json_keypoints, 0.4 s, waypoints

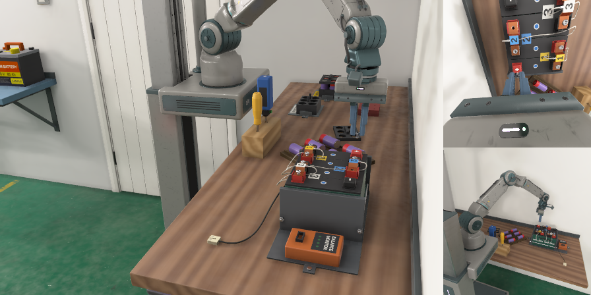R 548 -374 193, 0 -1 -100, -100 -1 0, 9. Base. Camera 615 -1373 583, -35 85 -40, 93 36 -6
{"arm": {"points": [547.9, -372.7, 313.5, 562.1, -373.9, 193.5, 533.0, -374.1, 193.5]}, "base": [0.0, 0.0, 0.000]}

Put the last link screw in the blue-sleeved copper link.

{"arm": {"points": [546.1, -457.7, 307.9, 557.2, -457.0, 188.0, 537.0, -457.2, 187.9]}}
